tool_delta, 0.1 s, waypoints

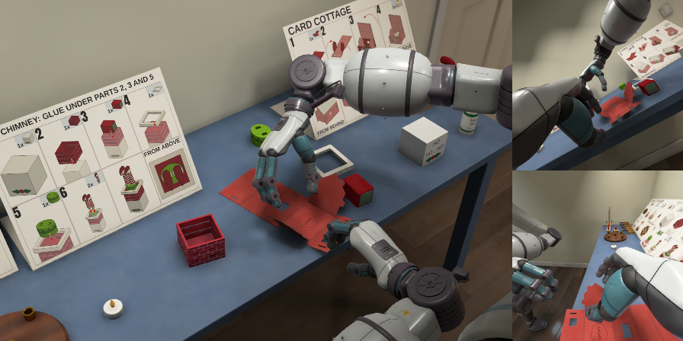R 85 904 1005, 25 81 -52, -86 -6 -51, 69, tips 22 15 154, 30 109 155, 6 101 155. L 184 949 874, -36 79 50, 47 62 -63, 40, tips 21 -27 153, 30 -88 155, 6 -87 154. Base. Camera 1021, 0 64 77, 100 0 0

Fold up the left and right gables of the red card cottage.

R492488493504486491493t500501500i500492500m500498500 L502508487513499499498t500499500i500501499m499499501 B500500500
